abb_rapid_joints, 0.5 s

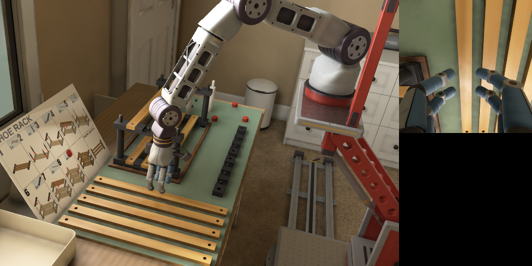R joints -41 67 85 0 28 -49, 637 407 68, 0 0 -100, 0 100 0, 36, tips 18 -26 146, 18 26 146, -18 26 146, -18 -26 146. Torso joints 573. Base. Camera 327 1425 855, 17 -86 -49, -96 -25 11
MoveAbsJ [-41.2,67.2,84.7,-0.4,28.3,-48.6], vmax, fine, tool0;
g_MoveTo 36.0;
Set_thumb [18.5,-25.8,146.1];
Set_index [18.4,26.2,146.5];
Set_middle [-18.4,26.1,146.1];
Set_ring [-18.4,-26.1,145.9];
Set_torso [573.0];
Set_base [0.0,0.0,0.0];

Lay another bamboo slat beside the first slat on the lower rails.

MoveAbsJ [-41.3,68.2,84.3,-0.3,27.5,-48.5], vmax, fine, tool0;
g_MoveTo 35.9;
Set_thumb [18.5,-25.9,146.1];
Set_index [18.4,25.6,146.4];
Set_middle [-18.4,26.3,146.2];
Set_ring [-18.4,-26.3,146.0];
